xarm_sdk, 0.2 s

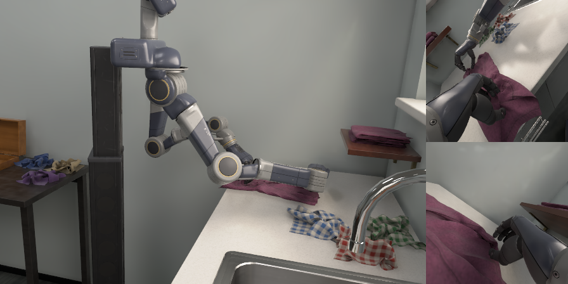R 640 -122 943, 29 54 -79, 37 69 62, 26, tips 15 26 124, 21 67 125, 4 67 125, -13 68 121, -27 69 110. L 386 -26 929, 5 -4 -100, -71 70 -6, 36, tips 15 -22 124, 21 -74 125, 4 -73 125, -12 -68 122, -28 -70 109. Base. Camera 12 -1367 1442, 18 95 -25, 98 -18 5
right.set_servo_cartesian([639.9, -122.3, 942.8, 142.0, -0.1, 151.6])
right.set_gripper_position(233)
right.move_thumb(14.6, 26.1, 124.3)
right.move_index(21.1, 67.3, 125.2)
right.move_middle(4.0, 67.5, 125.4)
right.move_ring(-12.5, 67.7, 121.5)
right.move_little(-27.4, 69.5, 109.6)
left.set_servo_cartesian([386.3, -25.7, 929.3, -176.5, 0.2, -134.6])
left.set_gripper_position(320)
left.move_thumb(15.1, -22.4, 124.0)
left.move_index(20.8, -73.8, 125.4)
left.move_middle(4.2, -73.2, 124.8)
left.move_ring(-12.5, -67.8, 121.6)
left.move_little(-27.5, -70.2, 109.1)
base.move(0.0, 0.0, 0.0)

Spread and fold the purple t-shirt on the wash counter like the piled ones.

right.set_servo_cartesian([639.6, -123.3, 942.9, 142.0, -0.1, 151.6])
right.move_thumb(14.4, 26.1, 124.3)
right.move_index(21.2, 67.3, 125.8)
right.move_middle(4.2, 67.7, 125.5)
right.move_ring(-12.8, 68.3, 122.0)
right.move_little(-27.7, 69.0, 109.4)
left.set_servo_cartesian([385.5, -25.1, 926.7, -177.0, 0.2, -134.7])
left.set_gripper_position(313)
left.move_thumb(15.3, -23.0, 124.0)
left.move_index(20.9, -72.7, 124.9)
left.move_middle(4.1, -73.7, 124.9)
left.move_ring(-12.5, -68.1, 121.7)
left.move_little(-27.4, -70.4, 109.1)
base.move(-0.1, 0.0, 0.0)
